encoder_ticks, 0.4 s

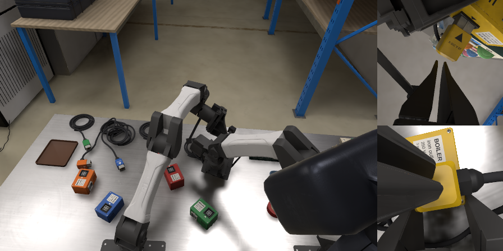R joints 53 38 87 45 120 -109, 436 0 24, 48 -18 -86, -35 -94 0, 55. L joints 21 57 38 84 23 -65, 450 -5 112, -33 -86 -39, 91 -18 -37, 8. Camera -239 135 817, 73 1 -68, 2 -100 2
2651,2481,3041,2557,3408,806,55,2292,2695,2477,3008,2310,1309,8

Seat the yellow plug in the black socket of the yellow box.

2651,2481,3041,2557,3408,806,45,2300,2694,2492,2995,2301,1320,8
